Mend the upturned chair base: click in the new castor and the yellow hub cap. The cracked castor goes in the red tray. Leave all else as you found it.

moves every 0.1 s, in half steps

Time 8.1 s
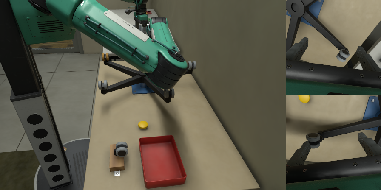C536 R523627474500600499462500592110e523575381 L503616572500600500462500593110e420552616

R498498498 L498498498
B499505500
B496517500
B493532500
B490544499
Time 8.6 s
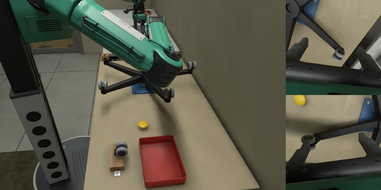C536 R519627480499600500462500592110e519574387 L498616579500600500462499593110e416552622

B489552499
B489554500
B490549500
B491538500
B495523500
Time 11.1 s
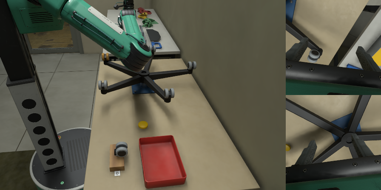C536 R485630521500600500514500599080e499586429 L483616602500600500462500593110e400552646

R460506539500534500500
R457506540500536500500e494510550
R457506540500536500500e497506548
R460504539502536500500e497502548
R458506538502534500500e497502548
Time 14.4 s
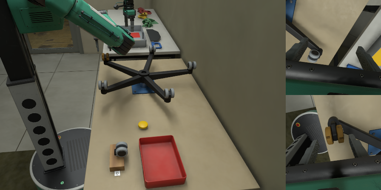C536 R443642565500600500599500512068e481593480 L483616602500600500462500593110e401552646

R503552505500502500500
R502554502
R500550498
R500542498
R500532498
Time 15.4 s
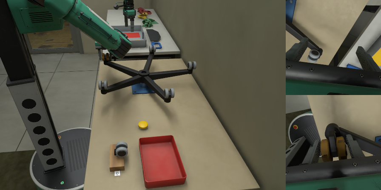C536 R444657565500600500599500511047e477597479 L483616602500600500462500593110e401552646

hold
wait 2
R498490498
R498480498
R498470498
R499464496
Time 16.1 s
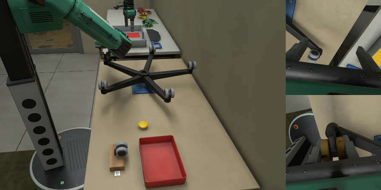C536 R444654565500600499599500511043e478596480 L483616602500600500462500593110e401552646

R498462498
R498454498
R498456498e505492505
R498466498
R498480498
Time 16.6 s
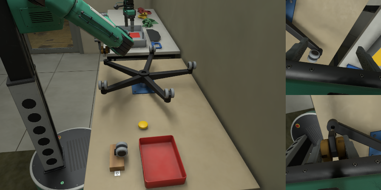C536 R443644565500600500599500511043e480594480 L483616602500600500462500593110e401552646

hold
hold
hold
R505494487504494501500
R511492474506486501500
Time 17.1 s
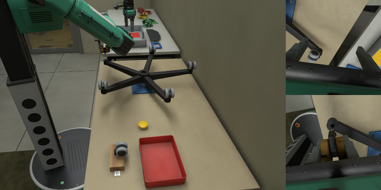C536 R444643564500600501599500514043e481594479 L483616602500600500462500593110e401552646

R525494446508482502500
R534498421508480502500
R541500408508478502500
R541502404508478502500
R541504404507480504500
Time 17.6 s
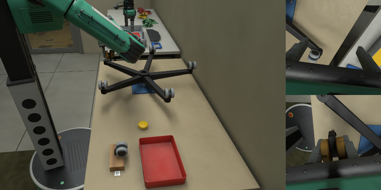C536 R454643542497600509594500533043e493592456 L483616601500600500462500593110e401552646

R541504404507482504500
R541504404507482504500
R541504404507480504500
R541504404505480503500
R541504404505482503500
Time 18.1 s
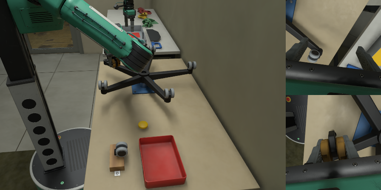C536 R466645517492599515587500549043e500585424 L483616602500600500462500593110e400552646

R539506404507482504500
R539506404507482504500
R539506404505480505500
R541508406505480505500
R541512404505482505500
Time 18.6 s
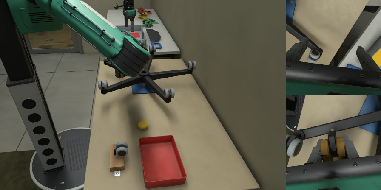C536 R478647491484597519577500564043e497572394 L483616601500600500462500593110e400552646

R539514404505482505500
R539516406505482505500
R539518406505480505500
R539518406505480505500
R539518406505480505500
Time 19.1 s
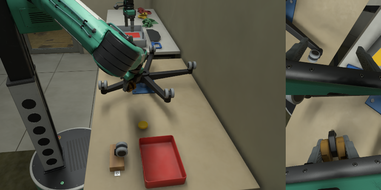C536 R489652466476595520564500577043e488560374 L483616601500600500462500593110e400552646

R539518406505480505500
R539516406505482507500
R539516406503482507500
R539518406503480505500
R539518406503480505500
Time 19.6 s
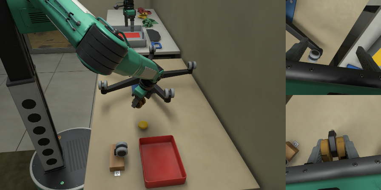C536 R500657440467592519550500587043e481553364 L483616601500600500462500593110e401552646

R537518405503480507500
R537518405503480507500
R539518406503480507500e502496500
R539518406503480507500
R539516406503480507500
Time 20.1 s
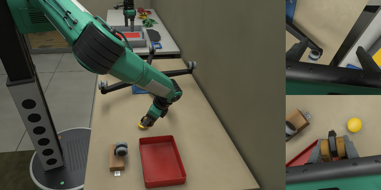C536 R511662414457589516534500594043e480552362 L483616601500600500462500593110e401552646

R537518405501480506500
R537518405501480506500
R536516409500482508500
R533514417501482506500
R525510438499486504500
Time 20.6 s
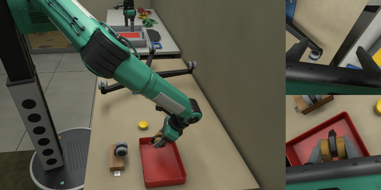C536 R522667390449585509517500598043e483557367 L483616601500600500462500593110e401552646

R516506460500492502500
R506502481
R499498494498498500500
hold
hold
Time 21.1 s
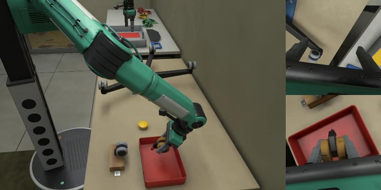C536 R523668386448585507515500599043e484559368 L483616601500600500462500593110e400552646

hold
hold
R497496504
R497496505
hold
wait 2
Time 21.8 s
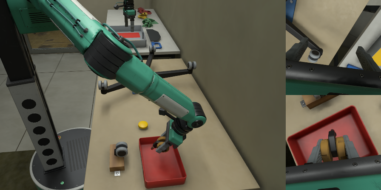C536 R523668387448585507515500599043e484559368 L483616601500600500462500593110e401552646

R491514492500500500508
R485534485
R484554487
R491564494
R498554500500500500500
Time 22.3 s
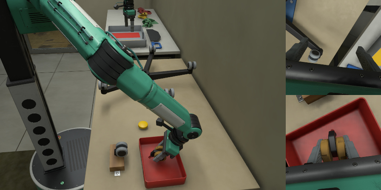C536 R521681384447585508515500599044e484566373 L483616601500600500462500593110e401552646

R502538500
R506524499
R509516498500500498522
R504512499
hold
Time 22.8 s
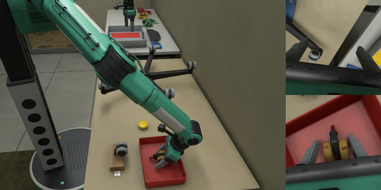C536 R523686384448585508515500599066e486573380 L483616601500600500462500593110e401552646

hold
R500492502498500500514
R500478502
R498462502e502466480
R492446500499496494500
